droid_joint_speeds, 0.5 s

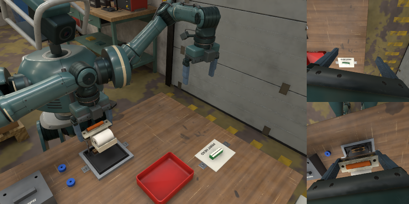R joints 106 9 -80 109 -71 97 -91, 302 35 101, 0 0 -100, -23 97 0, 99. L joints 9 127 6 101 129 -97 12, 332 431 208, 0 0 -100, 0 100 0, 110. Torso joints 263. Base. Camera 843 -44 586, -71 39 -59, 49 87 0

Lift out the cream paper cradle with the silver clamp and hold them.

[0.01, 0.00, 0.01, -0.01, 0.01, 0.01, 0.00, 0.19, 0.03, -0.02, -0.02, 0.00, 0.00, 0.00, 0.01, 0.00, 0.000, 0.000, 0.000, 0.000]
